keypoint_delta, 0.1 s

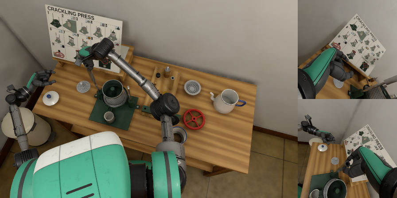R -278 848 525, -15 98 -14, -69 0 72, 7, tips 17 31 124, 15 62 126, 7 45 63, -10 43 56, -22 42 51. L -509 1009 562, 96 14 22, 23 0 -97, 24, tips 15 -20 124, 15 -73 126, 6 -44 74, -10 -40 66, -22 -39 59. Base. Camera 1202, 0 92 40, 100 0 0

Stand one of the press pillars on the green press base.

R498513501498501505508501494t501518494i503481493m500500500r500500500l501499500 L500500500501500495499500504t500500500i500501500m500500500r500500500l500500500 B500500500
